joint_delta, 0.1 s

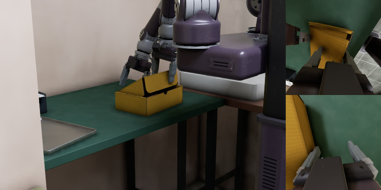R joints -8 62 23 58 39 32 -122, 577 -44 49, 13 35 -93, 98 9 17, 94. L joints -38 41 18 96 -16 19 -31, 408 -56 115, 13 1 -99, -99 -10 -13, 70. Torso joints 778. Base. Camera -617 1068 443, 69 -68 -26, -71 -71 -1

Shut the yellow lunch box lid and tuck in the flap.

R500501500499501500499501 L496508524485424474579508 B500500500
